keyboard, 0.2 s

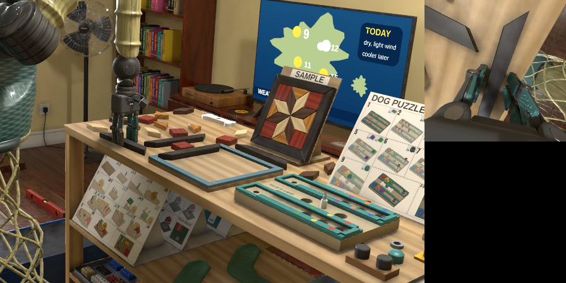R -248 558 1884, 1 100 0, -71 1 -70, 44. Base. Camera 1486, 2 28 96, 100 -7 0

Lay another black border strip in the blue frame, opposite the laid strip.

> f1 x40
